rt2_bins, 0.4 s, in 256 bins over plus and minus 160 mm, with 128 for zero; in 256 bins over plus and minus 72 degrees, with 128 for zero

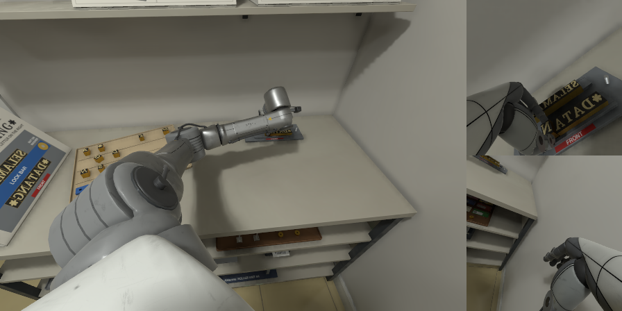R 468 -332 911, 0 0 -100, 91 42 0, 104, tips 9 -10 133, 25 112 135, 6 113 135, -11 113 131. L 696 525 844, 0 0 -100, -57 -83 0, 9, tips 16 -34 134, 17 -70 135, 7 -48 68, -11 -47 60. Base. Head 50 43. Camera 108 64 1374, 47 56 -68, 77 -64 0

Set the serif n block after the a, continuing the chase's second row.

0 128 128 128 128 128 128 0 128 128 128 128 128 128 128 128 128 128 128 128 129 125 124 128 128 128 255 128 128 128 128 128 128 128 128 128 128 128 128 128 128 128 128 128
